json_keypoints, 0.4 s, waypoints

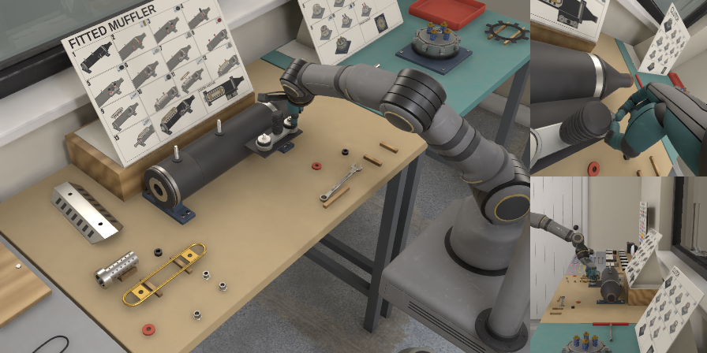R 568 -18 935, 1 0 -100, 57 -82 0, 0, tips 15 30 91, 16 45 91, 6 37 53. Base. Camera -209 931 1828, 51 -55 -66, -74 -68 0
{"arm": {"points": [567.5, -18.7, 1054.7, 562.5, -10.1, 934.7, 573.9, -26.6, 934.7], "thumb": [15.1, 29.8, 90.9], "index": [15.8, 44.6, 90.9], "middle": [5.7, 37.3, 53.0]}, "base": [0.0, 0.0, 0.000]}

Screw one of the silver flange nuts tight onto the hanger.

{"arm": {"points": [572.5, -15.2, 1054.4, 566.5, -5.2, 934.4, 579.9, -24.5, 934.5], "thumb": [14.9, 26.0, 90.2], "index": [15.5, 48.5, 90.6], "middle": [5.7, 37.4, 53.0]}, "base": [0.1, -0.1, 0.000]}
